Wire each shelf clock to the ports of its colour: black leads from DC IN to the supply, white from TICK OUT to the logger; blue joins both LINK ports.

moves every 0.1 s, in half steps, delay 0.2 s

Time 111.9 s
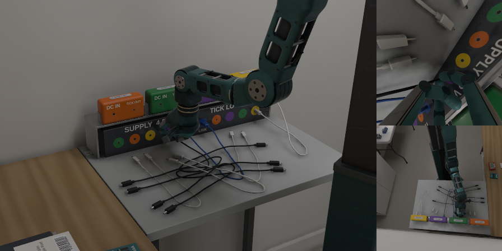C525 R484672606467575557463434565015t500529605i508504648m492505648e544605541

hold
hold
R491496515
R495496508
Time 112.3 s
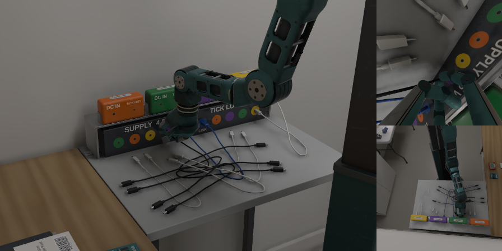C525 R484672606467575557463434565015t500529606i508504648m492505648e544604541

R498498502
R502500498
Rt500500499
hold
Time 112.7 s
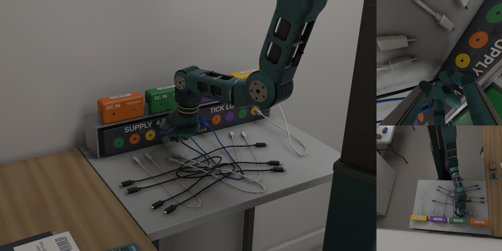C525 R484672605466574558464433565015t500529607i508504648m492505648e545605539

hold
Rt500500501
Ri498499497m503499496
Ri510506499m490506499
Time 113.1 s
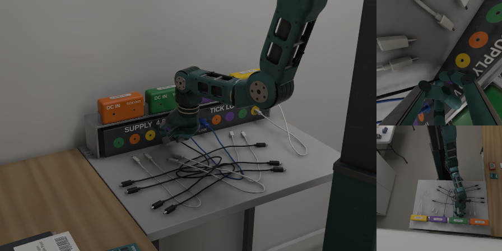C525 R484672605466574558464433564015t500529606i508504648m492505648e545605539

hold
Ri510506498m490506498
Rt500500499i510506502m491505502
Rt500500498i505503504m497502504
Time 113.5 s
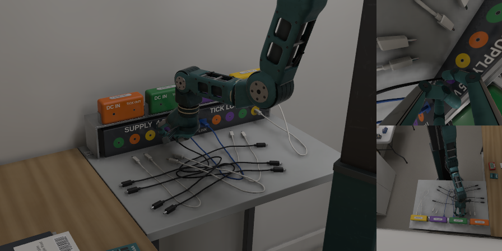C525 R484672605466574558464433564028t500529607i516509647m483510647e545605539

Ri500500505m500500505
Ri498499504m502499504
Rt500500501
hold
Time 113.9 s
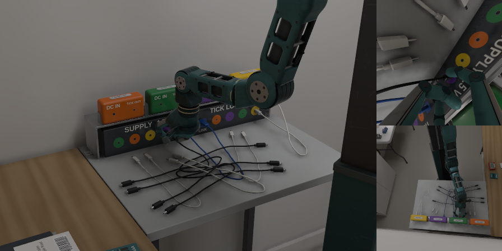C525 R484672605466574558464433564035t500529605i521512651m480512651e545605539

hold
hold
R507476489i499500500
R519456483500506500500
R543458483500526500500
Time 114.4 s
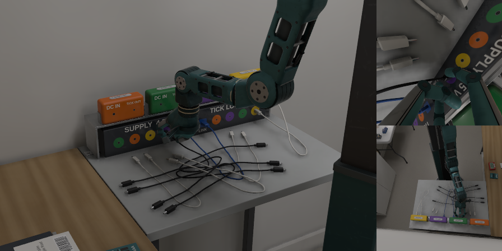C525 R485671605466574558464433565033t500530606i519511652m481511652e545605539

R566472494500544498500
R578486501498556498500
R580492505498560500500
R579496507500560500500
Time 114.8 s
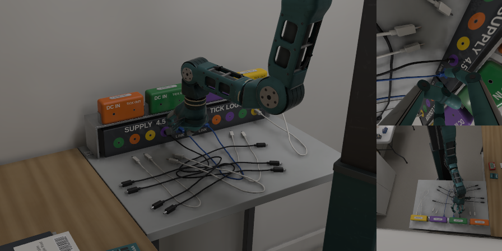C525 R495664603480574564478433571032t500530606i519511652m481511652e550606534

R581496507500560498500
R581494507498560500500
R581494507498560500500
R581496509498562500500
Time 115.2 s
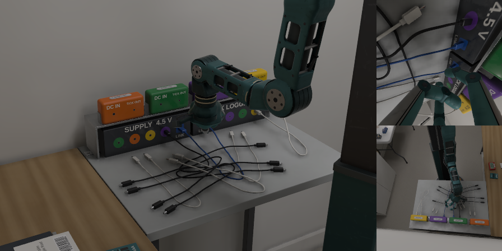C525 R515662604512575565514434574032t500530606i519511652m481511652e555607531

R581496509500562500500
R579494511500560500500
R581498509500560500500
R585508510498558500500
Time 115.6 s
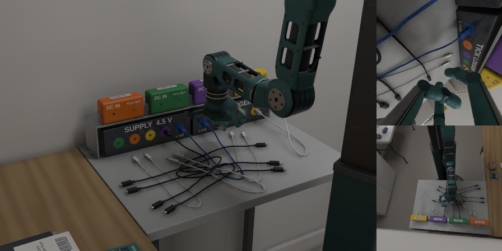C525 R532661606538576553545435561032t500529606i519511652m481511652e556607531

R587522508498554500500
R573528507500544500500
R552526504500530500500
R526514504500514500500
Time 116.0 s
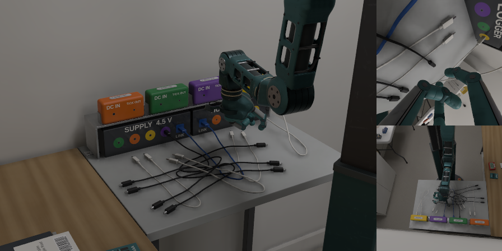C525 R550665607554577534565436541032t500530606i519511652m481511652e556607534

R508504501
hold
hold
hold
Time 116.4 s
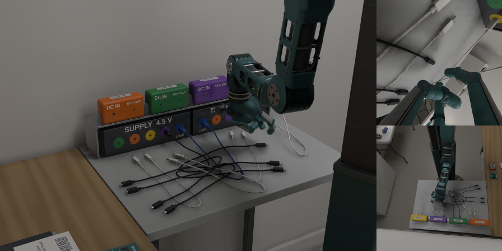C525 R553667607556577531567436537032t500529606i519511652m481511652e556607534

R494506502500510500500
R488510505500518500500
R484514507500524500500
R484516507500526500500
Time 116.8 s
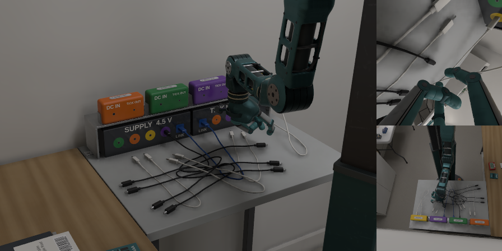C525 R553668607558577528569436534032t500530606i519511652m481511652e556607535

R484524507500524500500
R488530505500520500500
R494532502
R498530502500504502500
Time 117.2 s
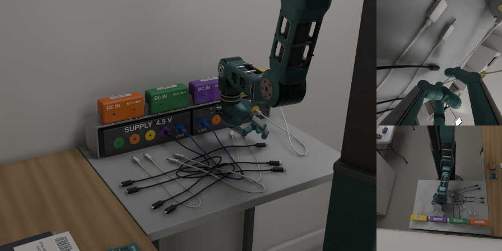C525 R550673608563576517573435520032t500530606i519511652m481511652e552605543

R500530498
R500526498
R500516500
hold
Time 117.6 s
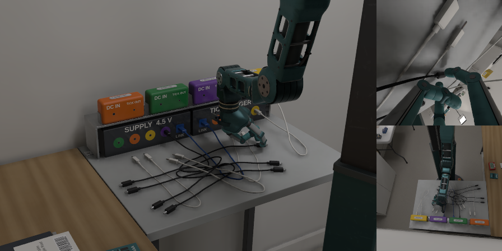C525 R549679608562577516574436519032t500530606i519511652m481511652e552605544

hold
R500500500
Ri491495500m508495500
Ri484491495m516491495
Ri484491494m516491494
Ri482490490m518490491
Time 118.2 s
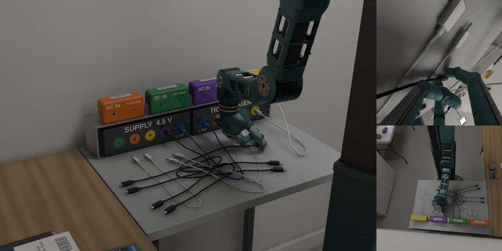C525 R549680609562577516574436519031t500530606i518510652m482510652e552605545

Ri481489488m519489489
hold
hold
hold
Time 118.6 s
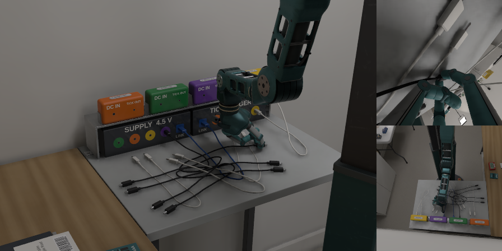C525 R549679609562577516574436519020t500529606i511507651m489507652e552605545

hold
hold
R490480497500498500500
R482456495500492500500
R480432497500474500500
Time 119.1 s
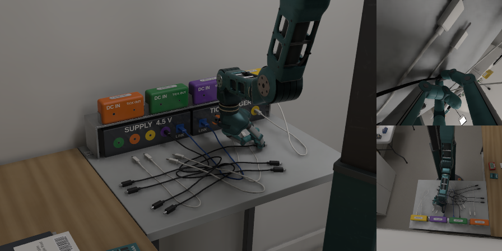C525 R549679608562577516574436519020t500530606i511507651m489507652e552605544

R486418499500456498500
R488410499500446498500
R488416499500444498500
R486432497500442498500
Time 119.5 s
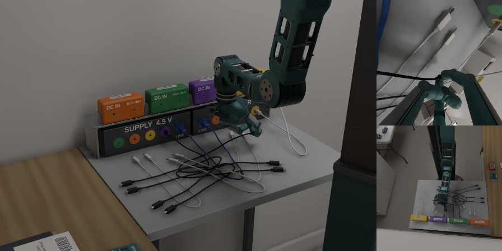C525 R545664608557576529568436535020t500530606i511507652m489507652e554606537

R482452495500442498500
R479472491500442498500
R477484488502442498500
R477488488502442500500
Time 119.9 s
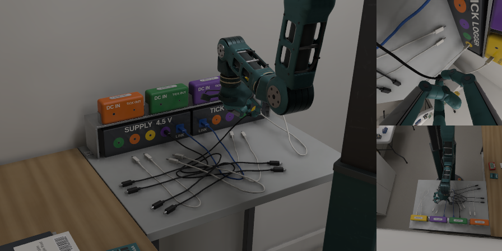C525 R541652608541576550548435559020t500529606i511507652m489506652e557607531

R477488488500444500500
R477490488500444498500
R477492488500442498500
R477490490500442500500
